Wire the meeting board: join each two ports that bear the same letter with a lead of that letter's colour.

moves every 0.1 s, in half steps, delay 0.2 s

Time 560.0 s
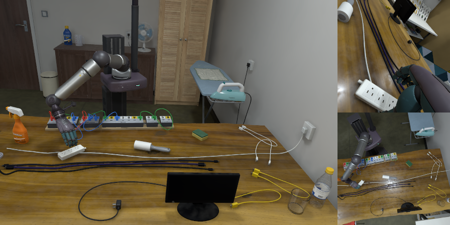C526 R376704556501600500574499433073t515498624i519597625m504575620r488582621l473589609e410601614

Rt500496499m500492480l503480456
Rm501498493l499500475
Rm501499496l499503492
Rr500500498l500501497
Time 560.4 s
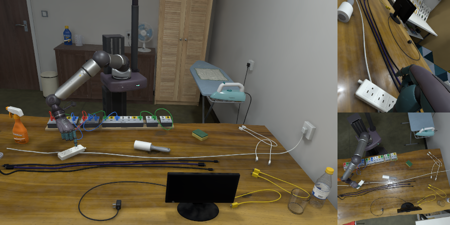C526 R376704556501600500574499433071t515488623i515606624m505544578r490539571l479538566e410601614

Rm500500497r500501496l501500497
Rr500501497
hold
hold
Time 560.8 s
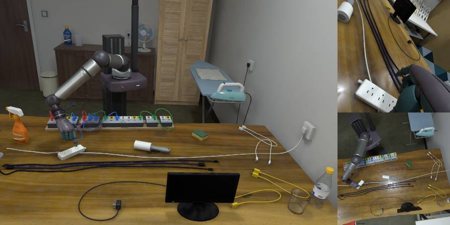C526 R376704556501600500574499433072t515488623i515606624m506544574r490540567l479539560e410601614

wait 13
R502526502500498502500t500510502i500490502
R502552502i500489502
R502574502t500509501
R500572502t500505500i500495500
R500562502t500504500
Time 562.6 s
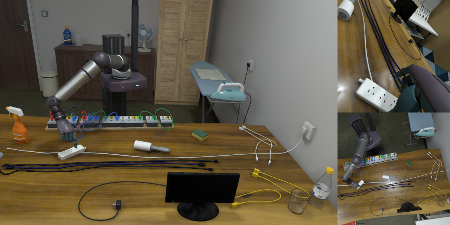C526 R376709556500600500575500433059t515496625i515596625m506544574r490540566l479539560e409606613

R500550504i500497500
R502530502t500509501i500491501m500500498r500500498l500500498
Rt500501500i499500500m500500501r500500499l500499500
Ri500502500m500500501
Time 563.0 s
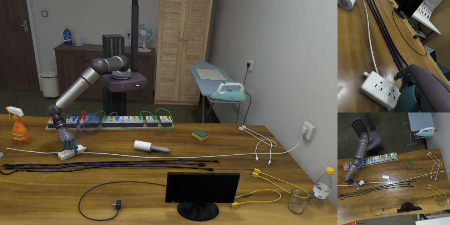C526 R376720556500600500575500433052t515501625i515592625m506544574r490540566l479539560e407613612

Rm500500501r500500501l500500501
hold
hold
hold
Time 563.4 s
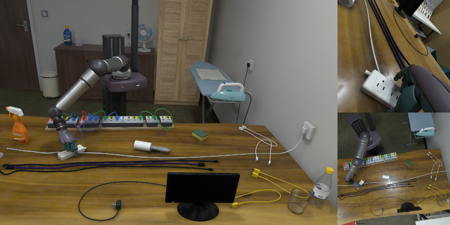C526 R376721555500600500575500433046t515505625i515589626m506544574r490540566l479539560e407613612

Rt500504500i500496500
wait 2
Rt500504500i500496500
hold
Rt500504500i500496500
Rt500503500i500496500
Rt500503500i500496500
Rt500503500i500496500
Rt500503500i500496500
Rt500503500i500495500
Rt500503500i500495500
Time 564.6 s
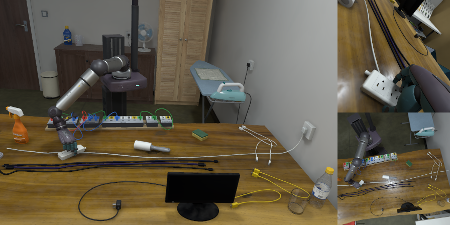C526 R376721555500600500575500433035t515512625i515580626m506544574r490540566l479539560e407613612

Rt500504500i500495500
Rt500504500i500494500
Ri500495499
Rt501511499i501488498m500500497r500501498l500500498
Rt501519497i502481496r500500497
Rt501521496i502481495m500500497l501500497
Rt501522496i502479495m500500497r500500497
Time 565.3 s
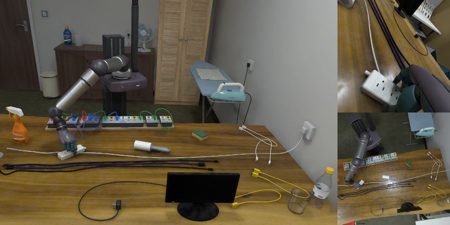C526 R376721555500600500575500433030t515514625i515575626m506544573r490540565l479539559e407613612

Rm500500497r500500497l501501497
Rm500500497r500500497
Rm500500497r500500497l500500498
Rm500500497r500500497l500500498
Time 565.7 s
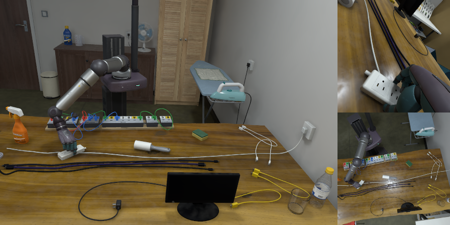C526 R376721555500600500575500433029t515515625i515574625m506544568r490540561l479540555e407613612

hold
R500494502m500500497r500501498l500501498
R500488504500498500500
R494476508500492500500
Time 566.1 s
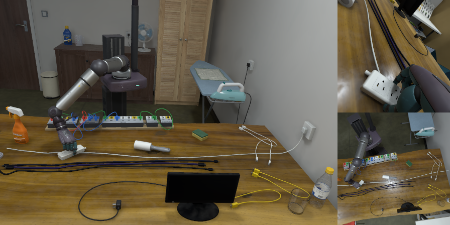C526 R376721555500600500575500433029t515515625i515574625m506544565r491540558l479540552e407613612

R487464515500482500500m500501498r499501499l500501499
R475460527500468500500
R464464538500454500500
R456472546500442500500i503479495r500501499
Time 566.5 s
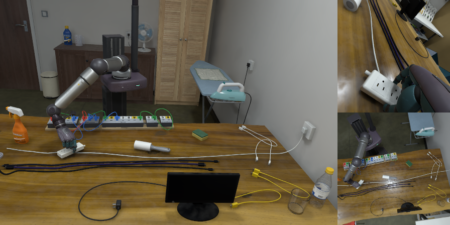C526 R374717557500600500581500441029t515515625i515574625m506545563r490541557l478541551e406611612

R453482549500436500500
R453492551500434500500
R451500553500434498500
R453508551502434498500
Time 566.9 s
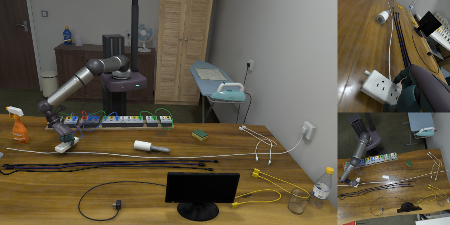C526 R366713565499600499597501474029t515515625i516574625m506545562r490542556l478542551e398615614

R455516549502438500500
R462526540500448500500
R474532531500462500500
R485530519500478500500
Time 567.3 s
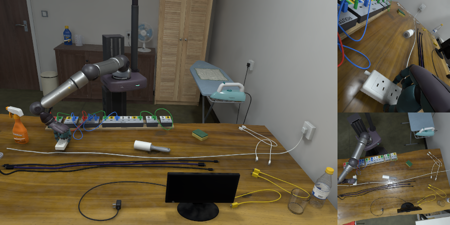C526 R358716573500600500599500512029t515515625i516574625m506545562r490542556l478542551e391624615

R495522510
R498512504500496500500
hold
hold
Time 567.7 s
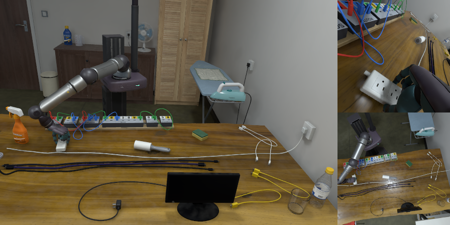C526 R356721576500600500598500522029t515515625i516574625m506545562r490542556l478542551e389629616

hold
hold
hold
R502496502
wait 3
R502500502
R502502502
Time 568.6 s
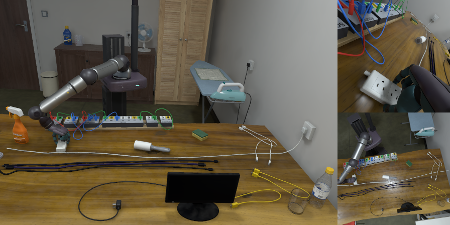C526 R356721576500600500598500522029t515515625i516574625m506545562r490542556l478542551e389629616

hold
R500500502
hold
Rt503522496r500501499
hold
R500500504t502516498i501484497r500501500
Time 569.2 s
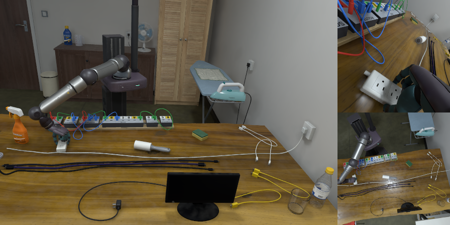C526 R356721576500600500598500522029t515515625i516574625m506545562r490542556l478542551e389630616

Rt500506499i500494499r500499500
Rt499499500i500501500
Rt499497500i500503500
Rt500495500i501505500
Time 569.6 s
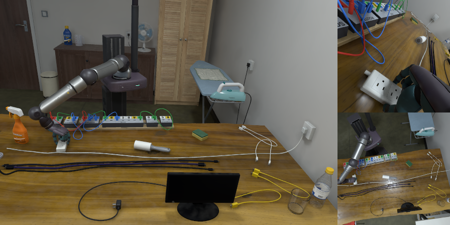C526 R356721576500600500598500522030t515515624i515575625m506545562r490542556l478542551e389630616

Rt500486500i500516500m500499505r500498503l501498502
Rt500490500i500513500m500498507r500499506l500498505
Rt500494500m500499509r500499505l500499504
Ri500501500m500500506l500499503
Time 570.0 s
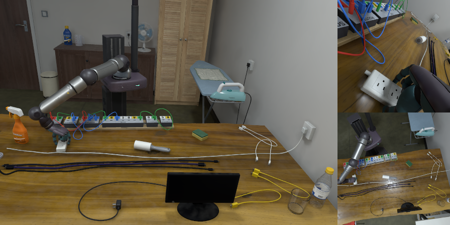C526 R356722576500600500598500522045t515505625i515586626m506544565r490541557l479540552e389630616

Rt500501500m500500505r500500502l500500502
R502496502m500500503r500500502
R502484502r500500502l501500502
R502470502r500500502l501500502
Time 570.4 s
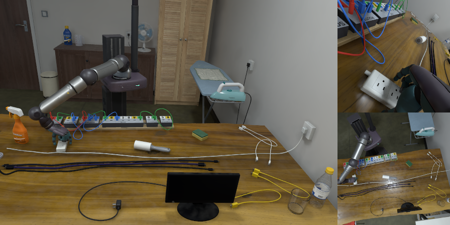C526 R356722576500600500598500522049t515503625i515590626m506543573r490540562l478539557e389630616

R500450506r500500502
R503440510r500500502l500500502
R505432518e520434497
R507436524
